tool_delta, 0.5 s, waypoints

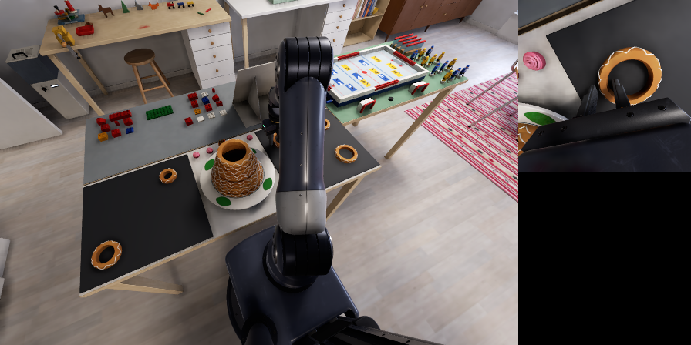R 72 671 603, 0 100 -1, 92 1 40, 30. Base. Camera 694, 0 84 54, 100 0 0

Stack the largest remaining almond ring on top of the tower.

R500500500500500500491 B500500500
